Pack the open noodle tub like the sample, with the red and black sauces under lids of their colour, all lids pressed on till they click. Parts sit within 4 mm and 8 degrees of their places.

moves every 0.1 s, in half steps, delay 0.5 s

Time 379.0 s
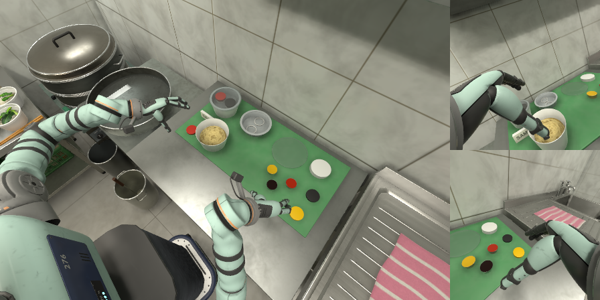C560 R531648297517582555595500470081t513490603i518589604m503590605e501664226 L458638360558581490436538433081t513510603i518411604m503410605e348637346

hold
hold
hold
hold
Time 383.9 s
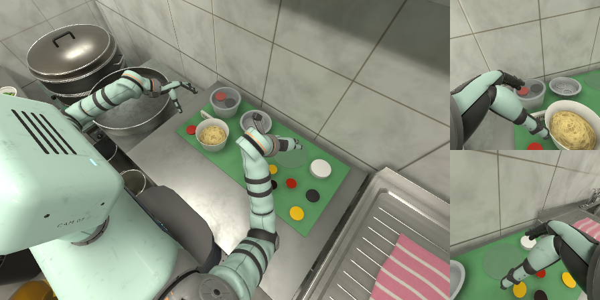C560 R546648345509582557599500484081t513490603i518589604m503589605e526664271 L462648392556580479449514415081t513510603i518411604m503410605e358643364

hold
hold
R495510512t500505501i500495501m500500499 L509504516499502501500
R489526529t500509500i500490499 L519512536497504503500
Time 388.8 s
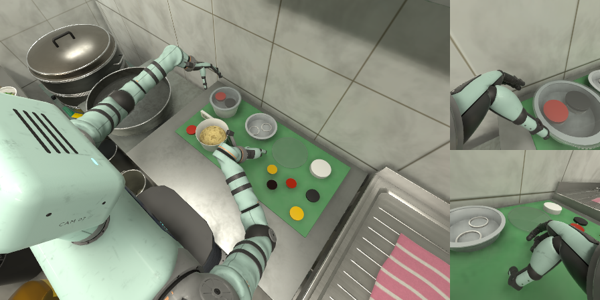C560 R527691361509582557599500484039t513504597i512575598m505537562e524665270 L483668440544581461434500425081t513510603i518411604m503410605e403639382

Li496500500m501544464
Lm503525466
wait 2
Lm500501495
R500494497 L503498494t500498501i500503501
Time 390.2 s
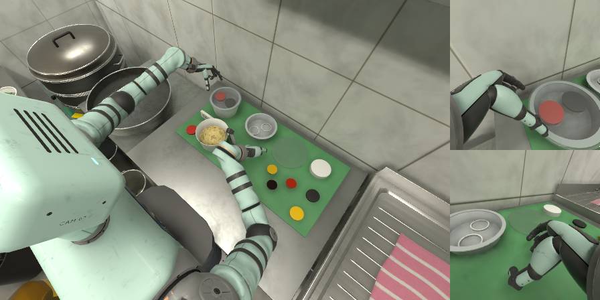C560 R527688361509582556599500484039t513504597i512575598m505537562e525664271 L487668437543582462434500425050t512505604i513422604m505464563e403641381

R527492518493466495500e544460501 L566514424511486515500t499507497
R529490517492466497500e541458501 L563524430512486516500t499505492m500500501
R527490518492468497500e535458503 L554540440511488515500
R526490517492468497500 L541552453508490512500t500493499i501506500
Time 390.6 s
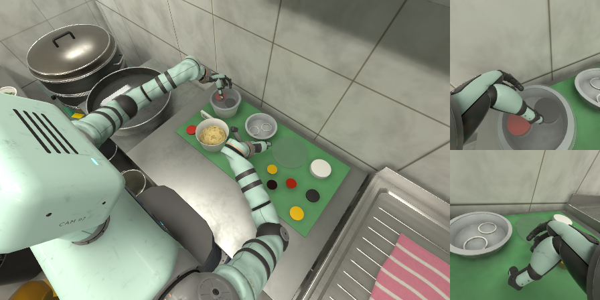C560 R532686365501585553600497503039t513504597i512575598m505537562e532659271 L500670423538588472441499419035t514492605i512425599m505464562e406644380

R525490518492466497500 L524546470507492507500t499502500i500499500
R526488520492466497500 L508534485505496506500t500501499
R526490520492468497500 L500518494
R526494520492468497500
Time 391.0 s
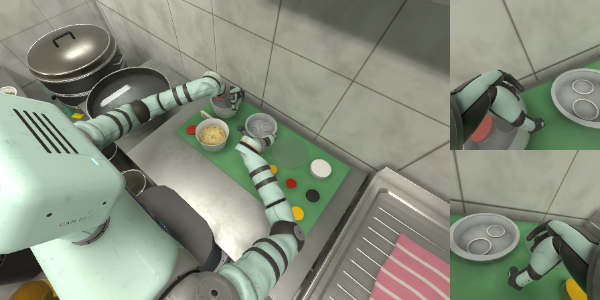C560 R538685370491588546596495529039t513504597i512575598m505537562e541651271 L515674407529594482450499413040t513497602i512426598m505463562e419646376

R526496520492468497500
R526498517493468495500
R523500517493468495500
R523502517492468497500
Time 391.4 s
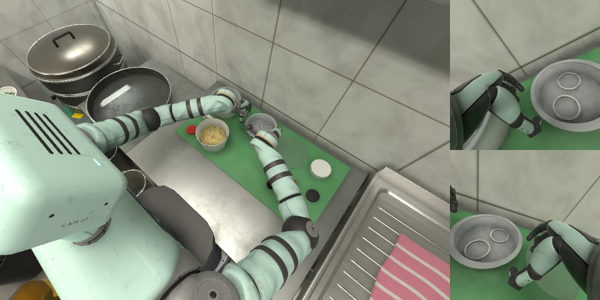C560 R543684374483591537585495552039t513504597i512575598m505537562e547643272 L521685401523597489455500411038t512496599i513426598m505463562e427650371

R523504517492468497500
R520502517493472495500
R514500512496478496500
R508500506497484497500
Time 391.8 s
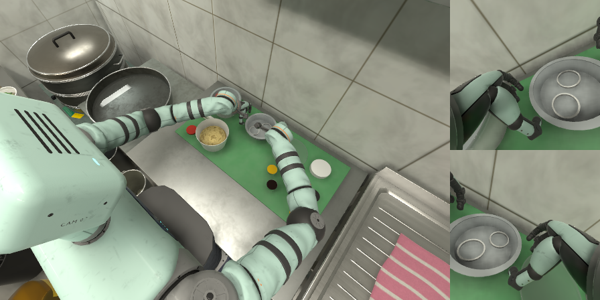C560 R549684379478594526569496572039t513504597i512575598m505537562e548636276 L521686401523597489455500411040t513496597i512425598m505463562e427650370

R504498502
hold
hold
hold
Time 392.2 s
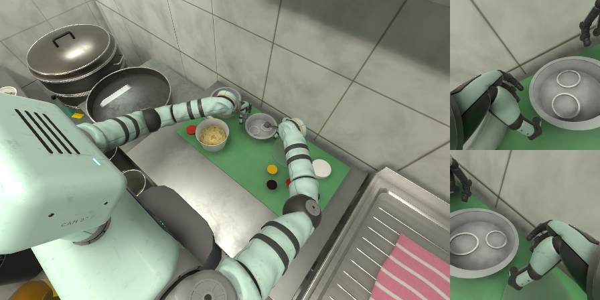C560 R554685383476596514551500586039t513504597i512575598m505537562e545631283 L522686401523597489455500411040t513496597i512425598m505463562e427650370

hold
hold
hold
L497498500
hold
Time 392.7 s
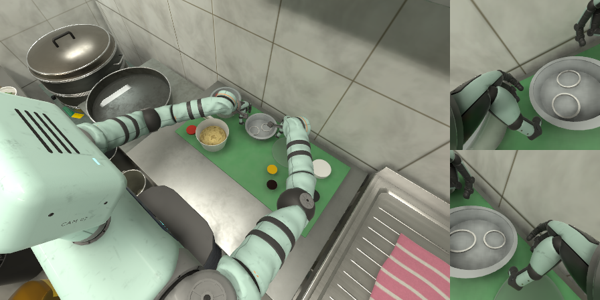C560 R556686384476596512544500590039t513504597i512575598m505537562e543631286 L521686401523597489455500411040t513496597i512425598m505463562e427650370

L499496499
hold
R496504496499500499500 L497504497500498500500
R493516495500500497500 L496516496
R492524497 L496524496
R493526498 L494526497
R492520500 L497520497
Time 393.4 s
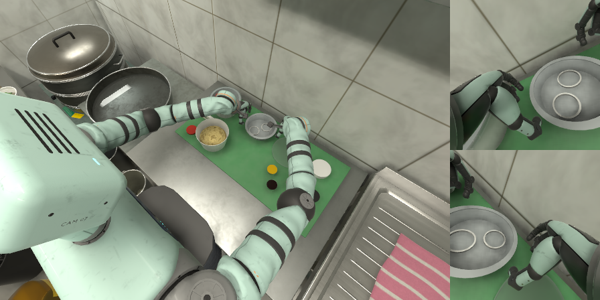C560 R556686384476596512545500590039t513504597i512575598m505537562e543631286 L521686401523597489455500411040t513496597i512425598m505463562e427650370

R489510499 L504510496
R487502501 L509502492
R489496502 L510498491
R489494502 L509496492
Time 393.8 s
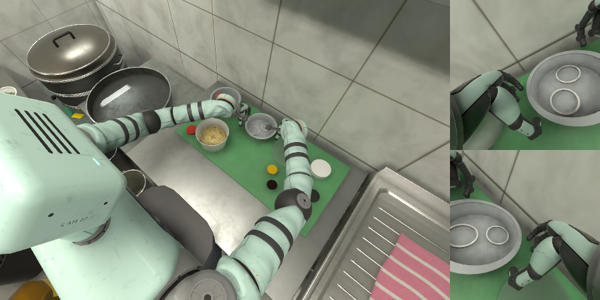C560 R555691384477597512545500590039t513504597i512575598m505537562e541633286 L521691401523597489456500410040t513496597i512425598m505463562e427651369

R486496502 L509496492
R487496501 L507496493
R492494500 L504496496
R496490498 L502492496
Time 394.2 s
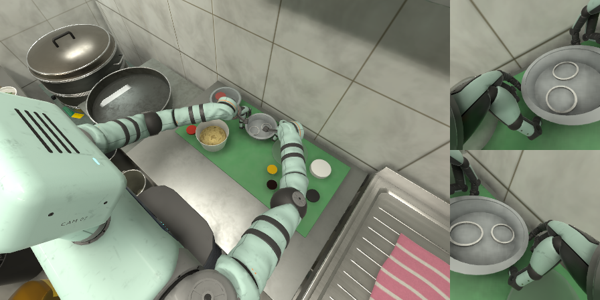C560 R553693385477597512545500590039t513504597i512575598m505537562e539634288 L522693400523597489456500410040t513496597i512425598m505463562e428652368

R496484498 L502484496
R496478496 L500478497i501501500
R496474496i501500500e508484500 L500472497
R497476497e506484503 L500476497
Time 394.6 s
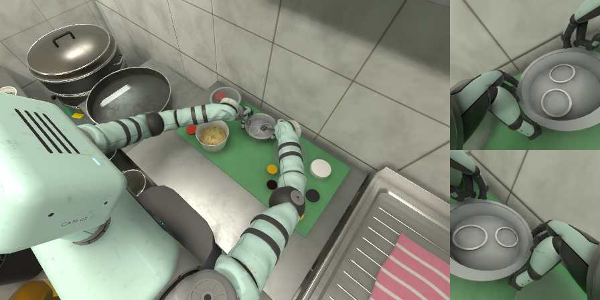C560 R551693386477597512545500590040t512504597i512575598m505537562e538634288 L524693399523597489456500410040t512496597i512425598m505464562e430652367

Re501494504 Lt501500499
Lt502500499
Rt502500500i501499500 L499496499m500500501
Rm500500501 Li501501501
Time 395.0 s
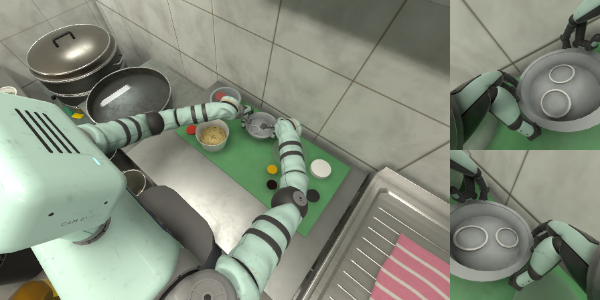C560 R551690386477597512545500589040t512504597i512575598m505537562e539633288 L524690399523597489456500410040t512496597i512425597m505464562e430652368

R492488494500502500500 L496488496499502499500
R485476492500504500500 L490476495499506499500
R475460487501508501500t502499501 L483460496499510499500
R465444483503514503500i500499501 L476444497497514497500t502500501m500499501
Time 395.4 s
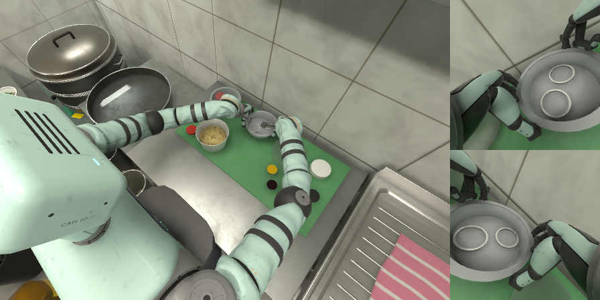C560 R551688386477597512545500589040t512504597i513576598m505537562e541631287 L524688399523597489456500410040t512496596i512425597m505464562e430651368

R456438481501520504500 L469436498497520497500i502502500e466478531
R447438478501522504500 L463436498497524497500
R438444476503526506500 L459444497496528496500
R429456472503530506500t502501500i501499500 L453456496495530494500
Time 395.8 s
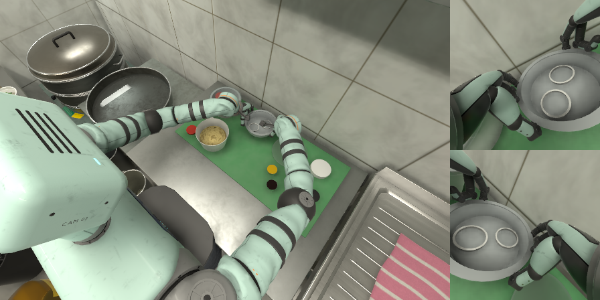C560 R549685385477597512547500588040t512504597i513575598m505536562e543630286 L523685399523596488453500412040t512496596i512424598m505464562e429651369

R422470471504532504500t502501499 L451470496493534495500
R419482470504534504500 L449482495493536495500
R419490470504534504500i501499499 L451490493493534495500i500501499m500500501
R418496472504534504500t501501499 L452494492493534495500
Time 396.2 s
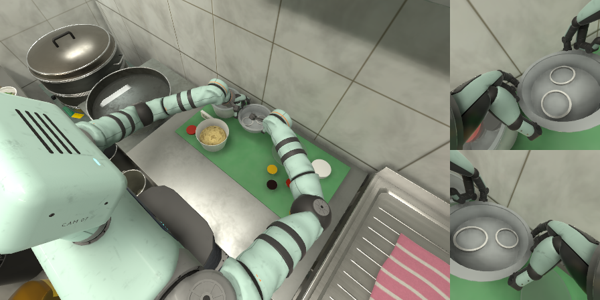C560 R540673381477596518560500580041t513503598i512575598m505537562e549626281 L516672398524596483440500420040t513497597i513425598m505463562e420647375

R419498473507534505500t501501500e464518532 L451496490493536495500m500501501
R419498473506534503500 L452498489492536497500i499500500
R418500475506534503500e442538537 L454498488493534498500t501500499
R416502476507534502500i500501500e423564532 L454500488493534498500
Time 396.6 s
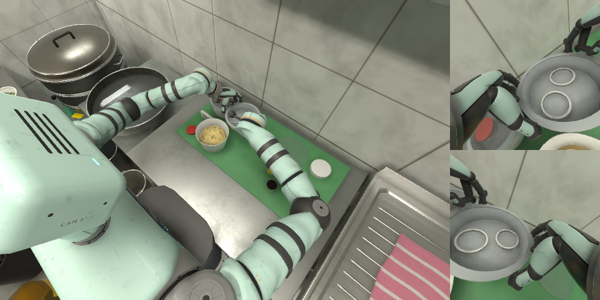C560 R523667374479594527578500562040t513503597i513575598m505537562e549627280 L505667397522594473422500437040t513497597i514425598m505463562e408645379

R418502477507532502500e383610514 L457500488493534498500
R426502481506530500500e346634494 L461500487493530498500t501499500
R440502481504528499500e352600485 L469500487494524500500
R457500485504522499500i499500501e393554489 L476500489496518501500i501500500m501500500
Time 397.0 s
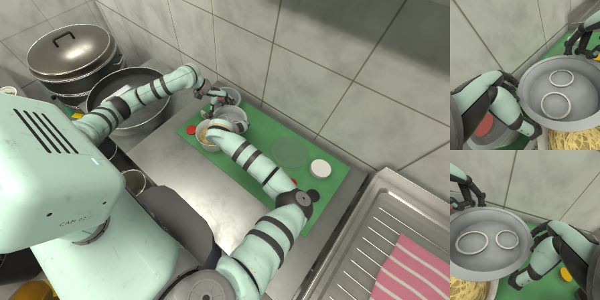C560 R506667369484592536592500540039t513504597i513574597m505537562e542632286 L494667395516592464408500460040t513497597i513426597m505464563e399644379

R475500490503512500500e438524494 L488498492497512500500i501499500
R492500494e476508497
R500498497501502499500t500499500e496498501 L500498497
L500498497t499500500m499500500
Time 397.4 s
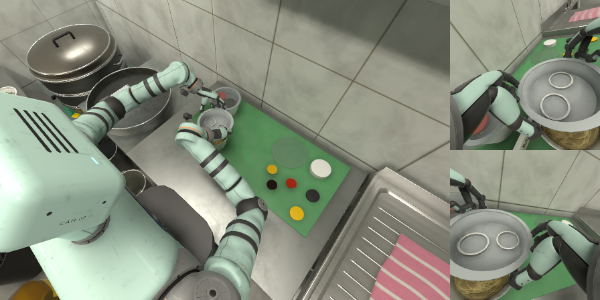C560 R490668364492590543598501518039t513504597i513575597m505537563e518654288 L485668393508590457402501483039t513497597i512426597m505464563e394644379

hold
Ri500500499 Li499500500
R506502503 L507502502
R517510509 L517510509
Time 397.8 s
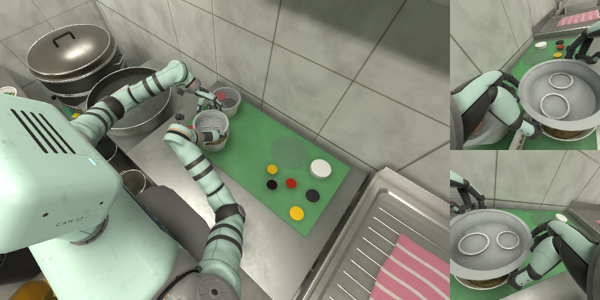C560 R485668363495589545599500510039t513504597i512575598m505537563e502661286 L482668392505589455400501490039t514496597i513425597m506464563e393644379

R517522509e532488506 L515522508t500501500
R507532502m500500499e525492501 L507532502501500501500
R500530497t499501500 L500532497
R499524496 L497524497m500499500
R499516493 L499516499
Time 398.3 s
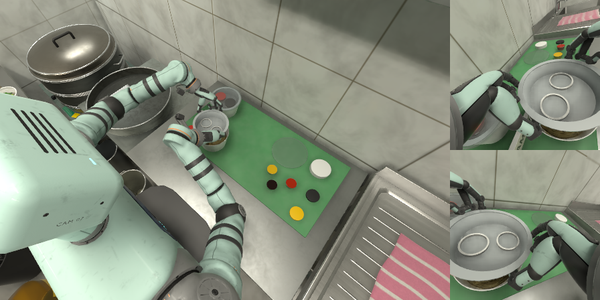C560 R485669364496589545600500510040t513503597i512575598m505537563e503661286 L483669393505589455401501490039t512496597i513425597m505464563e394644379

R500506492m500500501 L500506503
R502500490 L500500506
R501500489 L500500506
R501502489 L498500504
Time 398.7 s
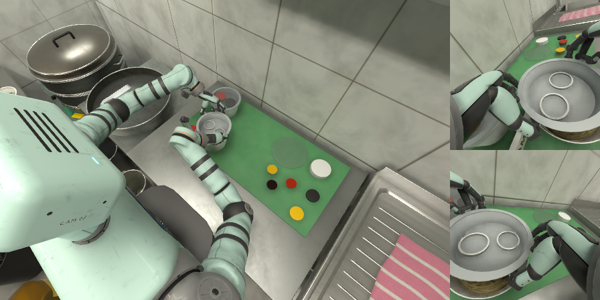C560 R488675365496589545600500510040t513503597i512575597m505537562e508660286 L485675394504589455400500490040t512497597i512425597m505464562e397646378

R500502492 L500502503
R500504492t499499500 L500502503
R501504489 L498502504
R501502486 L500500508
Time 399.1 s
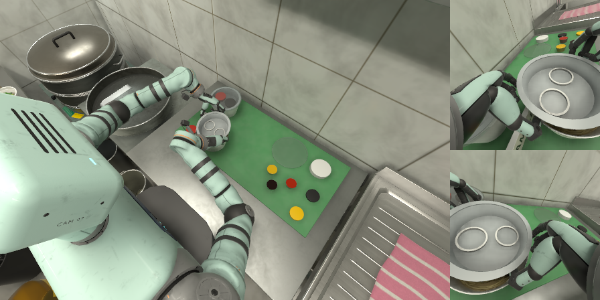C560 R488678364496589545600500510039t512504597i512575597m505537562e509661285 L485678395505589455401500490041t512497597i512425597m505463563e397647377

R502500482 L499496511
R502500485t496500500 L500494508
hold
hold
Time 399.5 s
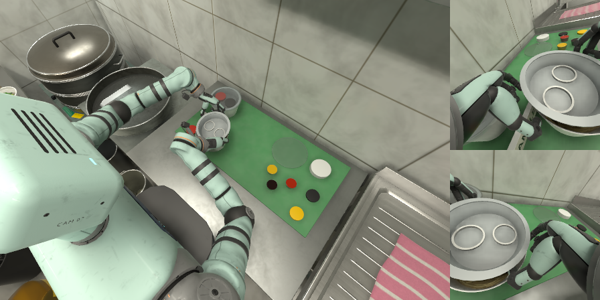C560 R488679363496589545600500510039t515504597i512575597m505537563e509662283 L484679397505589455401500490041t512497597i512425597m505463563e398647377

Rt496500500
hold
hold
hold
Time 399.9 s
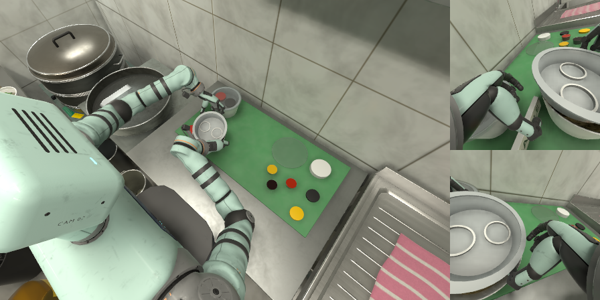C560 R488679360496589545600500510040t515503597i512575597m505537563e509664281 L484679399505589455400500490041t512497597i512425597m505463563e399647378

hold
R500498500 L496496498500496500500
R500496506t497500501 L490494498500492500500
R500496508 L489492499500492500500
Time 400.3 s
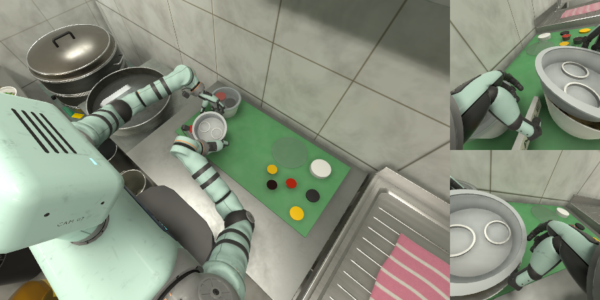C560 R488679360496589545600500510040t513504597i512575597m505537563e509664281 L484679399505589455401500490041t512497597i512425597m505463563e399647378

R501496507 L489492499500492500500
R503496506 L490492498500492500500
R501498507 L490492498500492500500
R501498507t498499500 L490492498500492500500
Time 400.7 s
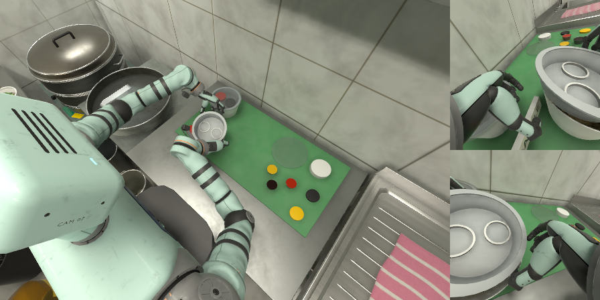C560 R488679360496589545600500510040t513504597i512575597m505537563e509664281 L484679399505589455401500489041t512497597i512425597m505463563e398647378

R501496507 L490492498500492500500
R501494507500496500500 L490492498500490500500
R503492506500490500500t500500499 L489492497500490500500
R501490504500484500500t502500499 L488492495500490500500
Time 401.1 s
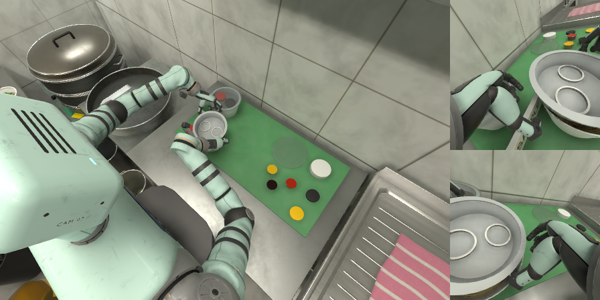C560 R488679362496589545600500510039t512504598i512575597m505537563e509662283 L482678400508589455402500482041t512497597i512425597m505463563e394647377

R500488503501480499500 L488492495500490500500
R498490504500478500500e541476506 L488492495500490500500
R500488506500478500500 L489490494500490500500
R501488504500478500500 L489492494500488500500
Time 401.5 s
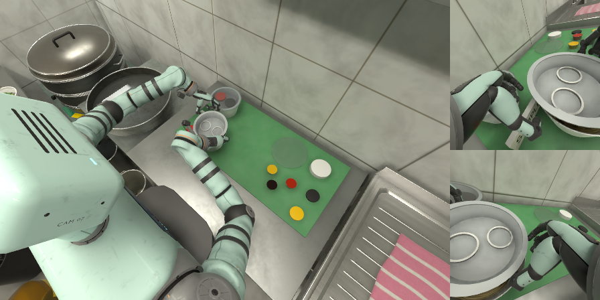C560 R488678365495589544599500511040t510503598i512575597m505537563e509660285 L479677400511589456403500475041t512497597i512425597m505463563e390647377

R500490503501478501500 L489492494500490500500
R499492501 L493494495500494500500
R499496499500496500500
L499496499
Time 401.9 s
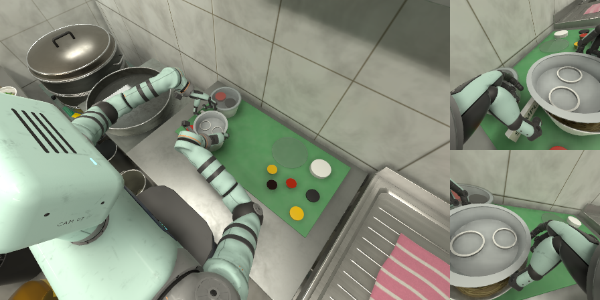C560 R488677366489589543597500525040t512503597i512575597m505537563e516657286 L477676399515589457405500468041t512497597i512425597m505463563e385647376

hold
hold
R499494499 L502496493
R499492499 L503496489
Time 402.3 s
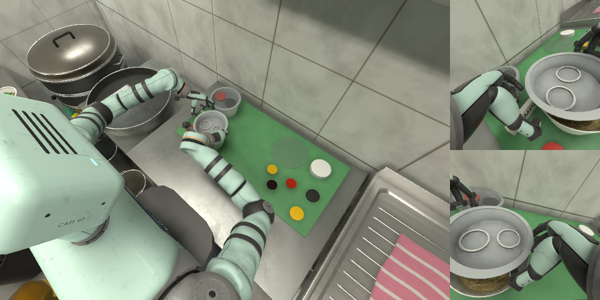C560 R488675367483589542592500538040t512503597i512575597m505537562e522653286 L475675399518589458408500461041t512497597i512425597m505463563e381646375

L504496486
L504496486
L505496488
L505496488
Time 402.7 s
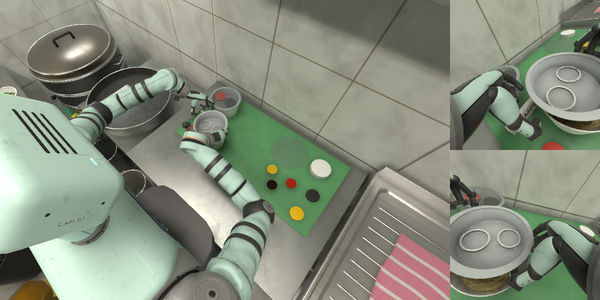C560 R488675367483589542592500539040t512503597i512575597m505537563e522653286 L475675399518589458408500461041t512497597i512425597m505463563e381646375

L505494488
R500496497 L503494489
R500490497 L502490490
R500484497 L500486494
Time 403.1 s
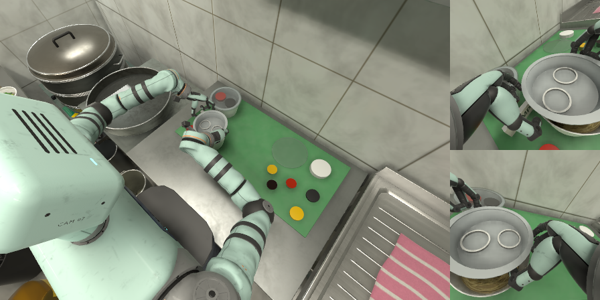C560 R487675367483589542592500539040t512503597i512575597m505537563e522653286 L475675397518589458408500461041t512497597i512425597m505463563e381647375

R497486494 L499486493m500501500
R496488490 L498488489
R494492487 L494490484
R492496485 L492494483
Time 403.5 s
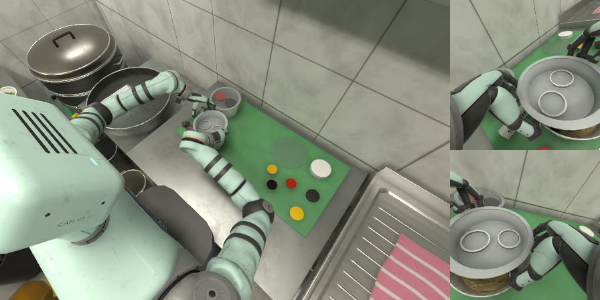C560 R488675367483589542592500539040t512503597i512575597m505537563e522653286 L476675395518589458408500461041t512497597i512425597m505463563e381647374

R495498488
Re503496503 L500498494
Rm500500499
Lm500499500
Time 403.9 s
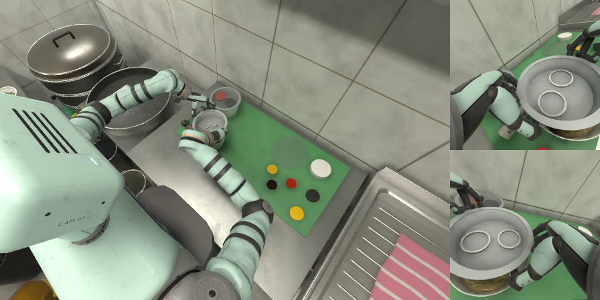C560 R487672367483589542592500539040t512503597i512575597m505537562e522654286 L476672394518589458408500461040t512497597i512425597m505464562e380646375

hold
R496498496500504500500 L502498496500504500500
R490502492500516500500m500500501 L507502499500516500500
R486508494500526500500e454518506 L513506502500526500500
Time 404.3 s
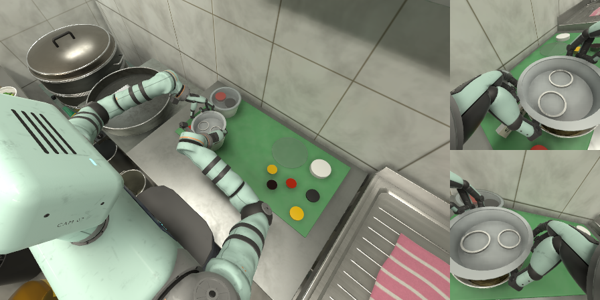C560 R486672365483589542592499539040t512503597i512575597m505537563e521654285 L475672392518589458408500461040t512497597i512425597m505464562e379646374

R486512494500526500500e460510509 L514510501500526500500
R489512494500520500500e473504509 L511512501500518500500
R494514497 L506516497500510500500
R499514496 L501514499
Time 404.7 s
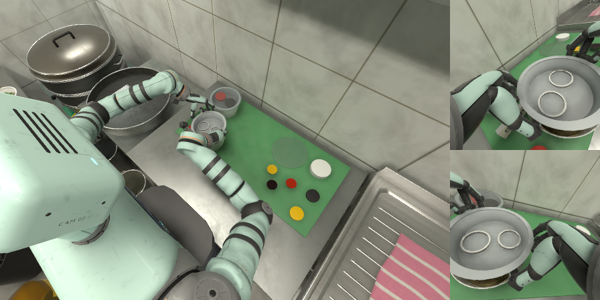C560 R486672365484589542593500537040t512503597i512575597m505537562e521655286 L476672392517589458407500462041t512497597i512425597m505463562e379646375

R500508492 L499506501
R502502487 L498502504
R502502487 L498500504
R502502490 L498500504
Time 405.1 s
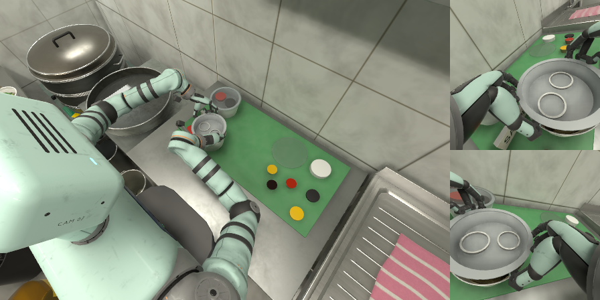C560 R484675364491589544598500520040t512503597i512575597m505537562e512658287 L478675393510589455402500479041t512497597i512425597m505463562e386646376

R500502492 L498502504
R500502492 L498502504
R500502492 L498502504
R501502489 L500500506
